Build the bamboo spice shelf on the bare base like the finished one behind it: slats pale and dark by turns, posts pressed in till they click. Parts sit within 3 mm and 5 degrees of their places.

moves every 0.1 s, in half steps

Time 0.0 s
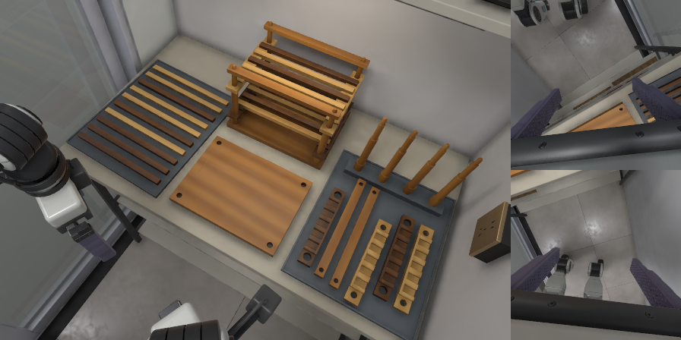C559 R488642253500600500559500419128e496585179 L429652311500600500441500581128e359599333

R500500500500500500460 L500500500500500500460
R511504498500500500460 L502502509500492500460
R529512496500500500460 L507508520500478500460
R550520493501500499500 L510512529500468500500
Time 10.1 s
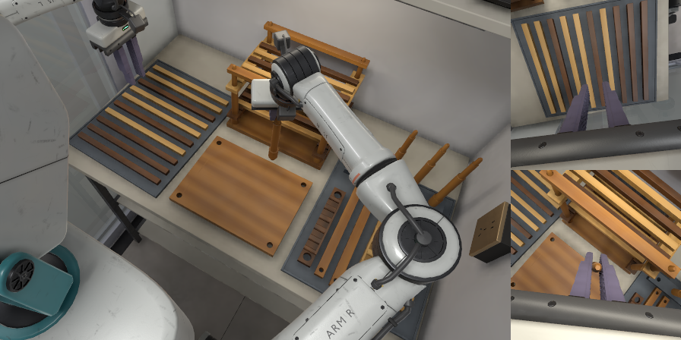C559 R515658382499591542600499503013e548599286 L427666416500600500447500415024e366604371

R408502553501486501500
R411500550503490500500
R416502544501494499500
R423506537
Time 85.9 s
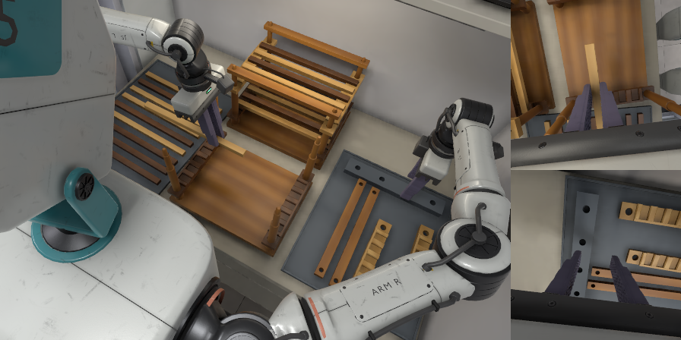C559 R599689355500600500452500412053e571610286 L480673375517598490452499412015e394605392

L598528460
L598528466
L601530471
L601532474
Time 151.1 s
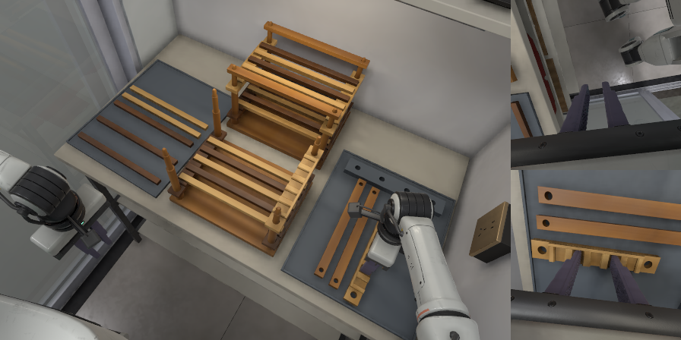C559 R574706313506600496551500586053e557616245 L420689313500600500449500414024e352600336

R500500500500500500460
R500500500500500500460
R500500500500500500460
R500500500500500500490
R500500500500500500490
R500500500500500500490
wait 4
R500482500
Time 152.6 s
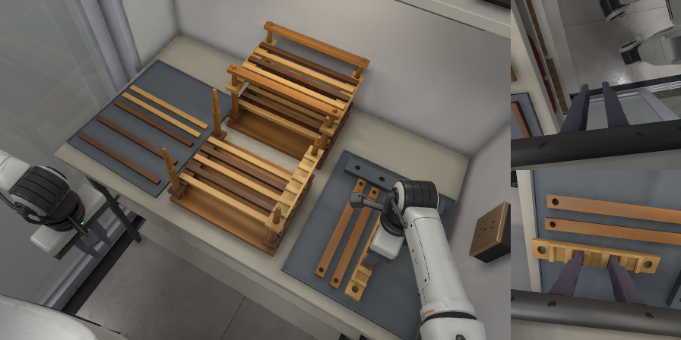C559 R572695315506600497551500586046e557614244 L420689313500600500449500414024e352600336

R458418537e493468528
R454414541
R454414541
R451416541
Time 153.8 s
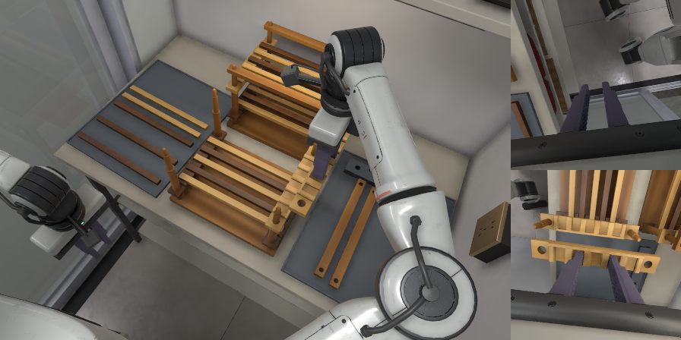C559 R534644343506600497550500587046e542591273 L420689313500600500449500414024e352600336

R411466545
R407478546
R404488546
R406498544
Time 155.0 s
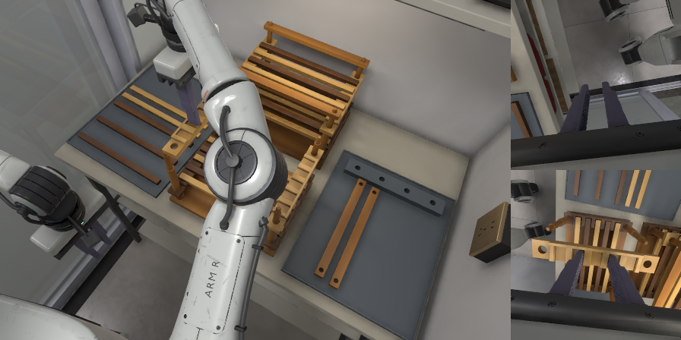C559 R473644371506600496548501587046e496590306 L420689313500600500449500414024e352600336

R464512516
R484508509
R497502503501500501500
hold
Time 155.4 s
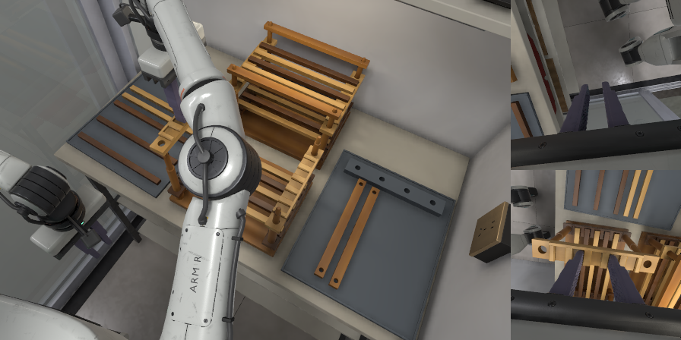C559 R468646374506600496548500588046e491592307 L420689313500600500449500414024e352600336

hold
R500498500503498506500
R501496501505498509500
hold
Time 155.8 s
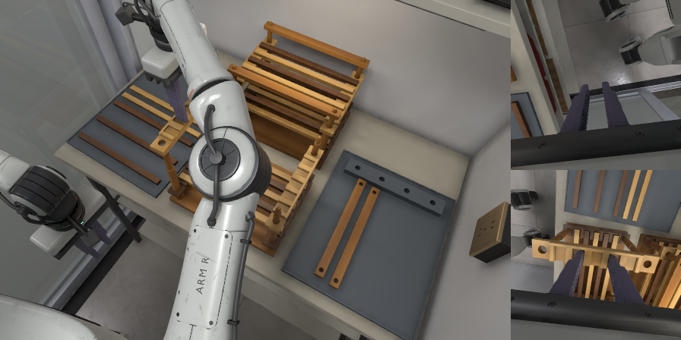C559 R468645374503600499548500588046e494591307 L420689313500600500449500414024e352600336

R501498501
hold
R500500500500500500500
hold
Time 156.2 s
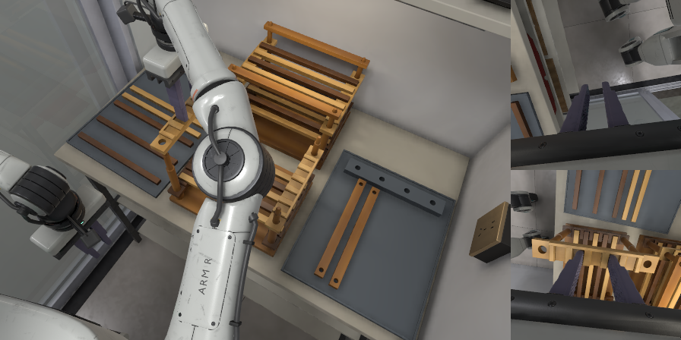C559 R468645374502600499548500588046e495591306 L420689313500600500449500414024e352600336

R500502500
R499514499
R500530497
R501534499
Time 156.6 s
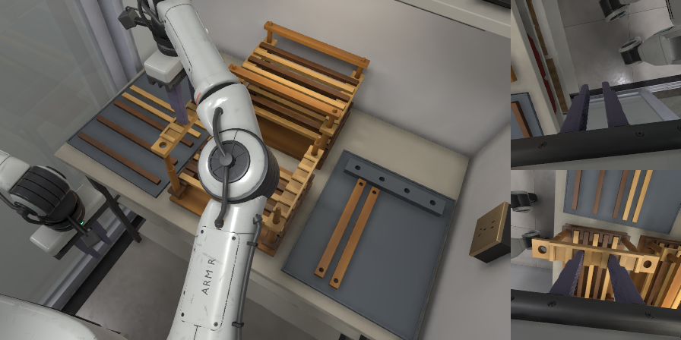C559 R468648374502600499548500588046e497592306 L420689313500600500449500414024e352600336

R500530500
R499520499
R499510499
R501504499
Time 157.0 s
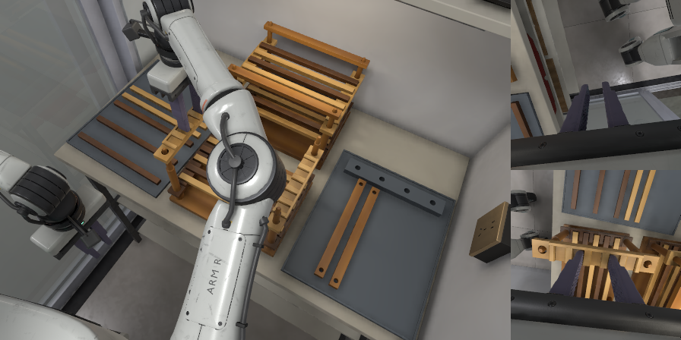C559 R468653374502600499548500588046e498594307 L420689313500600500449500414024e352600336

R503502500
R503502503
R501504504
R497504503
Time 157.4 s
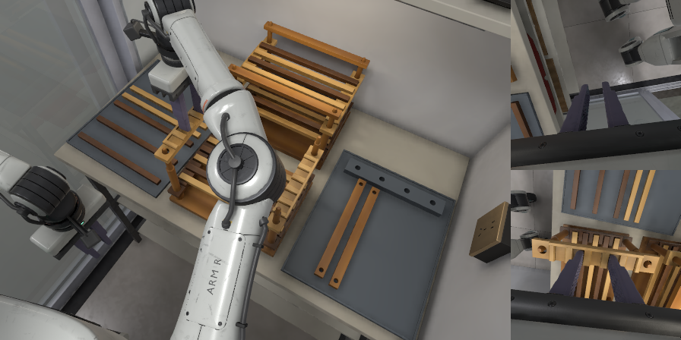C559 R468653374501600499548500588046e498594307 L420689313500600500449500414024e352600336

R496504501
R497506500
R497506497
R500506497
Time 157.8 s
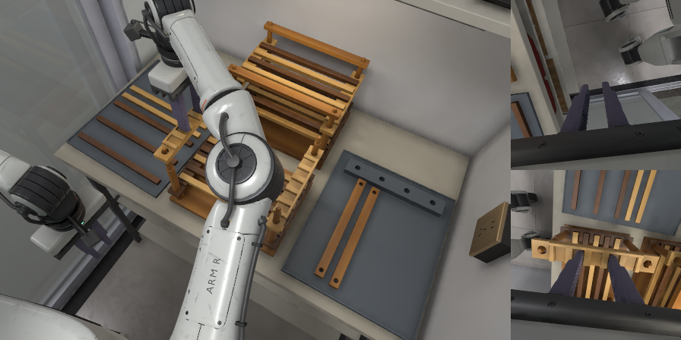C559 R468654374501600498548501588046e498595307 L420689313500600500449500414024e352600336

R501508501
hold
R501506501501500499500
hold
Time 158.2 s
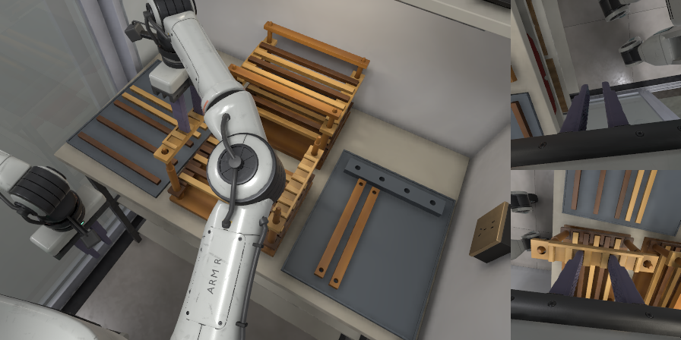C559 R468654374501600498548501588046e498595307 L420689313500600500449500414024e352600336

hold
R500526500
R500548500
R500558500
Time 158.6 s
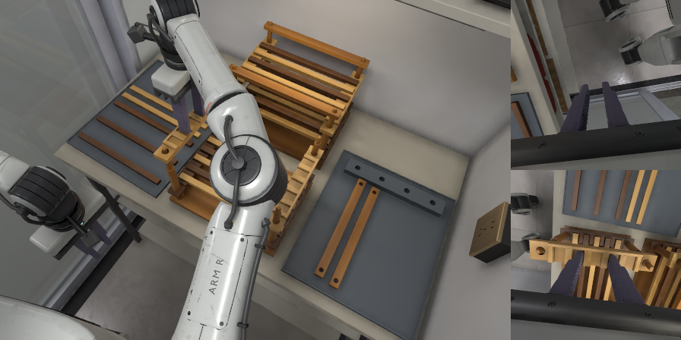C559 R468655374498600498548503588046e499596307 L420689312500600500449500414024e352600336

R500572500
R500582500
R501506507499500501500
hold
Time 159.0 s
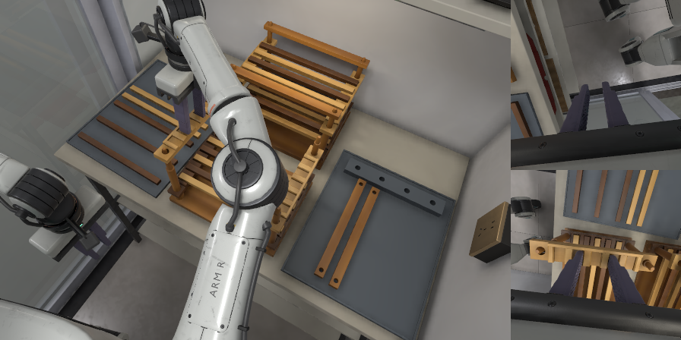C559 R468656374495600497548505588046e499597308 L420689312500600500449500414024e352600336

hold
hold
L500500500
hold
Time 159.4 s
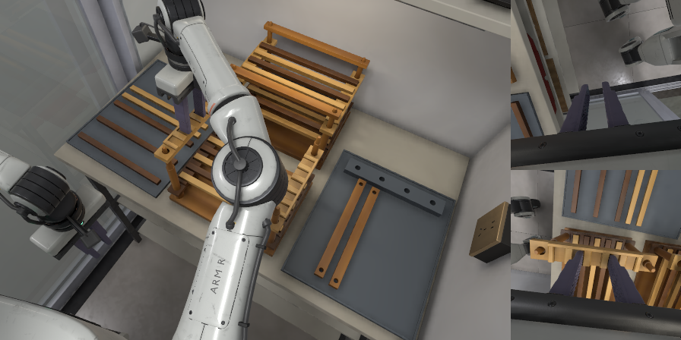C559 R468657375496600498548504588046e500597307 L420689313500600500449500414024e352600336

R500496500503498497500
R500494500506498495500
R500492500505498493500
R500492500505498493500
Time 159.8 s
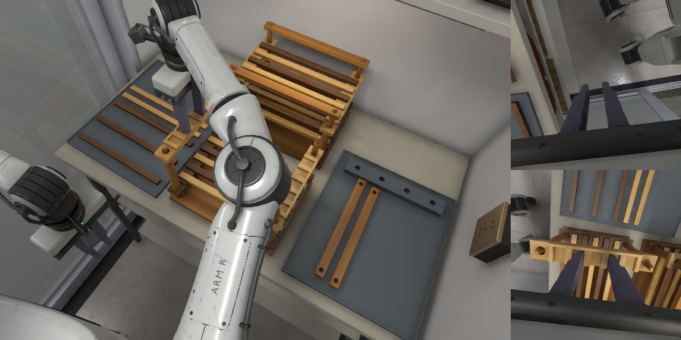C559 R468656375499600500548500588046e500595307 L420689313500600500449500414024e352600336

R500492500505498493500
R500494500505498493500
R500500500
R500508500
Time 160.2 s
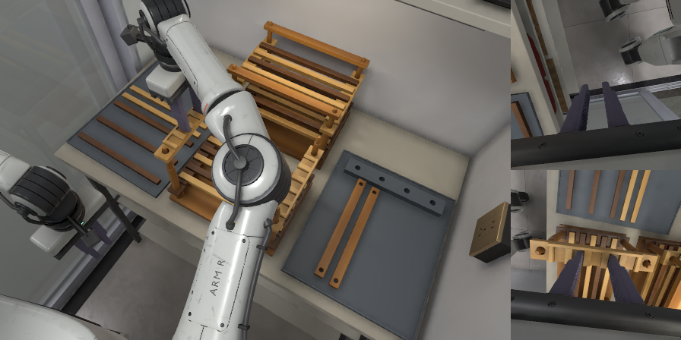C559 R468654375504600503548495588046e500594306 L420689313500600500449500414024e352600336

R500512500
R500512500
R500512500
R500512500
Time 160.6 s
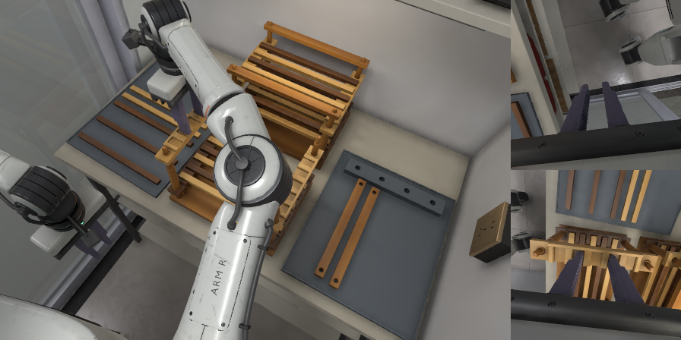C559 R468656375504600503548495588046e501595306 L420689313500600500449500414024e352600336

R500512500
R500510500
R500510500
R500512500
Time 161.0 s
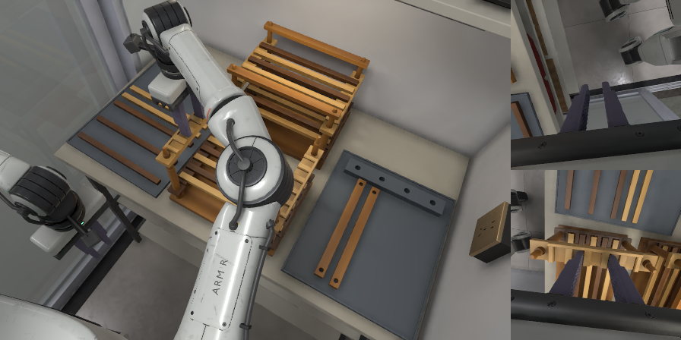C559 R468659375504600503548495588046e501596307 L420689313500600500449500414024e352600336

R500512500
R500512500
R500512500
R500512500
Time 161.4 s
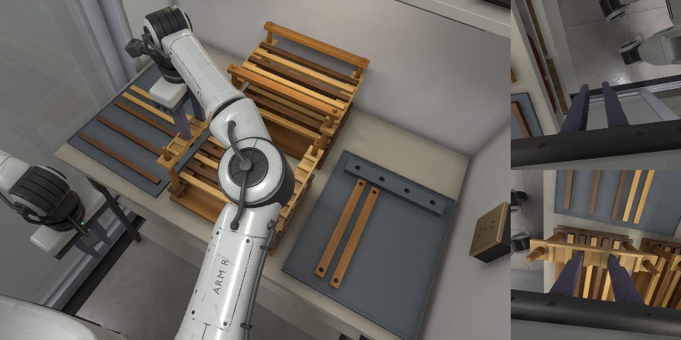C559 R468661375504600503548495588046e502597307 L420689313500600500449500414024e352600336

R500510500
R500510500
R500510500
R500510500
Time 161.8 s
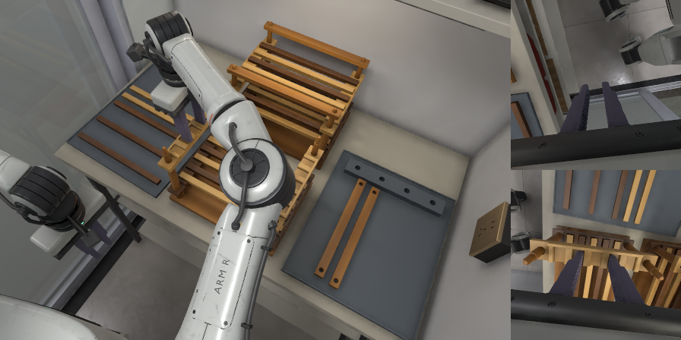C559 R468664375504600503548495588046e502598307 L420689313500600500449500414024e352600336

R500510500
R500512500
R500512500
R500510500
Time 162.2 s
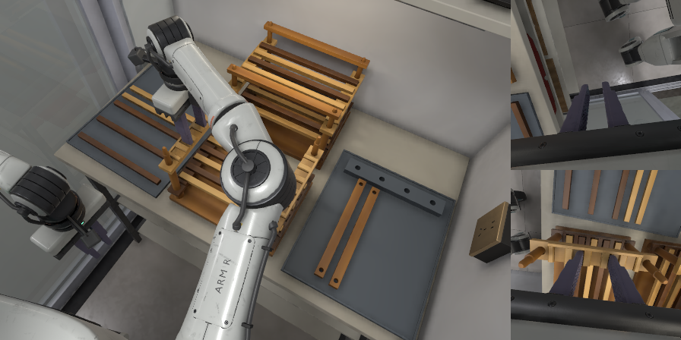C559 R468666375504600503548495588046e502599307 L420689313500600500449500414024e352600336

hold
hold
R500500500500500500510
R500500500500500500507
hold
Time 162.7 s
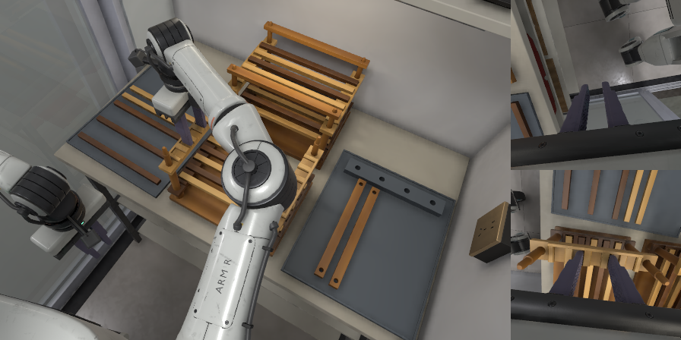C559 R468667375504600504548495587054e503599307 L420689313500600500449500414024e352600336

hold
hold
hold
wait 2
R500478500 L499504523499500499500
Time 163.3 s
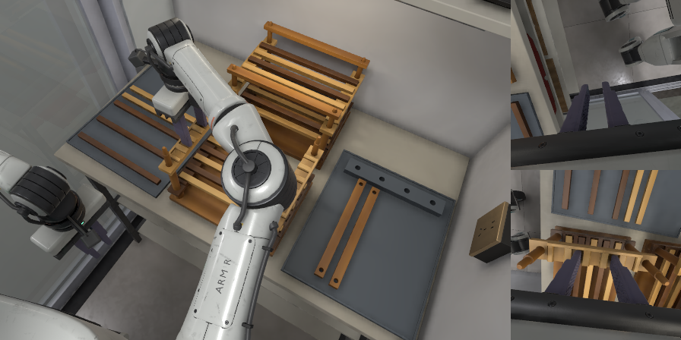C559 R468667375504600503548495588053e503599307 L420689313500600500448500414024e352600336

R500458497499496501500 L499508547499500496500
R498462483499484501500 L501512569496500493500
R498482464500470500500 L501516585495500491500
R500494455500462500500 L502520595495500491500
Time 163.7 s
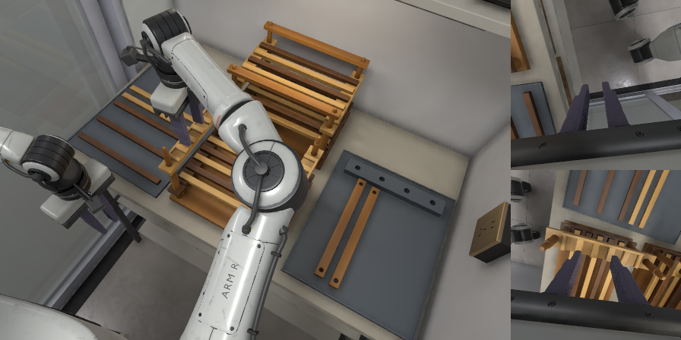C559 R468660371503600504537496593053e506595305 L420692327504600497449500414024e345605336

R500500452499462501500 L505520598496500493500e484522501
R500502452499462501500 L507518598496500493500e497520503
R500504452499462501478 L510516598496500490500e504524504
R498506453497462500500 L512514600496500490500
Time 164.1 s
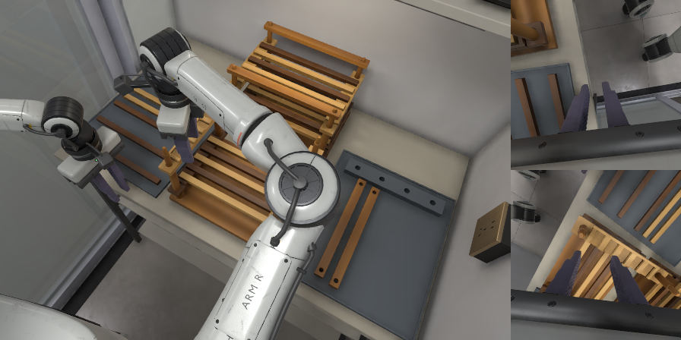C559 R468660360502600504508496600053e515594300 L422696349511599492449499414024e343611336

R498506453497464500500 L513510598498500491500
R500506452497464500500 L512508591498500491500
R501504450499462501500 L511508581498500491500
R500504452499462501500 L508510560499500496500
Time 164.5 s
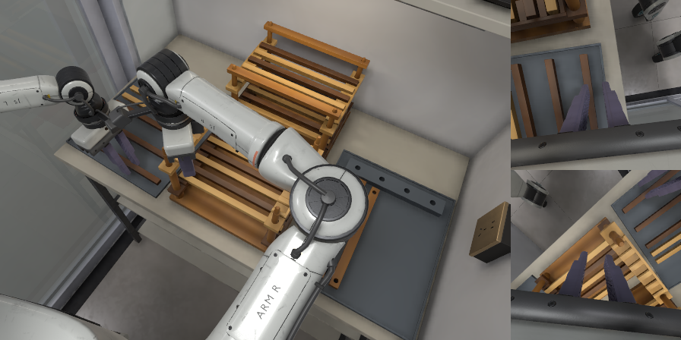C559 R467662349501600504479497598031e522594296 L424698369517598489448499414024e349617338

R501504453497462500500 L504510537
R500506452497462500500 L502506517
R500506452497464500500
R500506452497464500500
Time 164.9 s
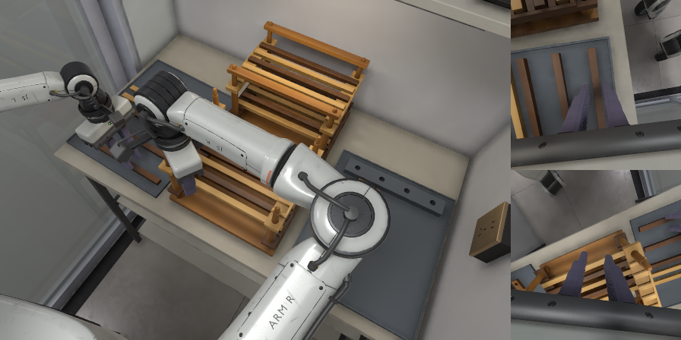C559 R467663338500600503449498586031e528595292 L424699374518598489448500414024e353619338

R500506452497462500500
R500506452499462501500
R500506452499462501500
R500506452499464499500
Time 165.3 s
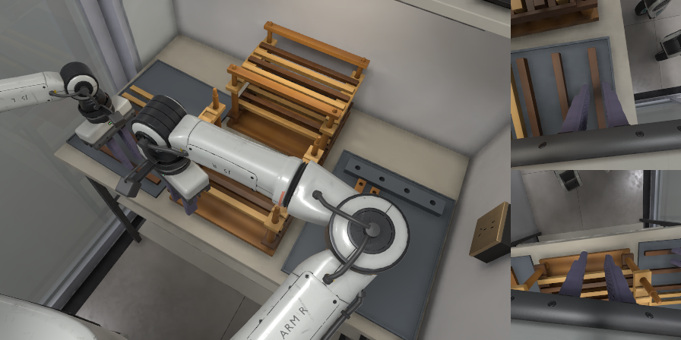C559 R467664328499600502429498570031e533597288 L424699374518598489448500414024e352619338

R500504452499464499500
R500504452497462500500e512496484
R498506450497462500500e511496485
R498506453499464499500e513504488
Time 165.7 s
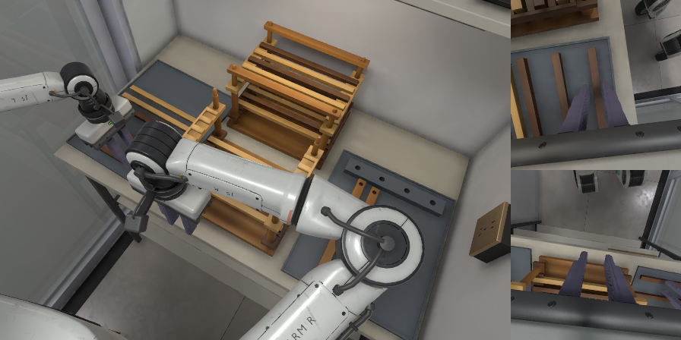C559 R467665317499600501412499547031e536596285 L424700374518598489448500414024e352619338

R498506453500462500500
R498506453499462499500
R498504453499464499500
R498504459497468500500
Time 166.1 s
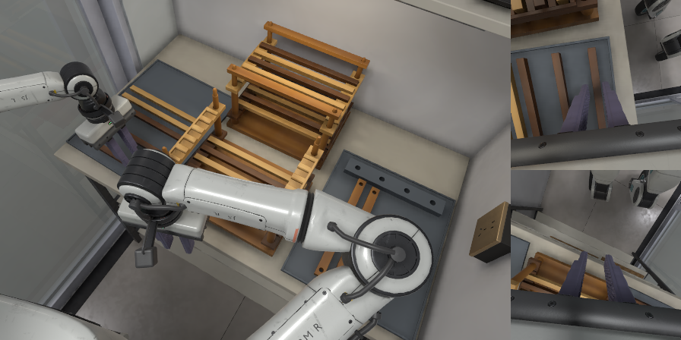C559 R467666306500600501401500517031e538598283 L424699374518598489449500414024e352619338

R500504467497476500500
R500504482500486500500
hold
R500500500
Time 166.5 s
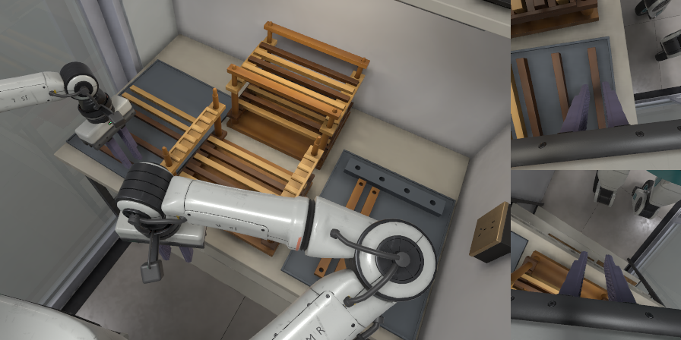C559 R467667303500600501400500508031e539598282 L424699374518598489449500414024e352619338

hold
hold
hold
L500514500
L500526500
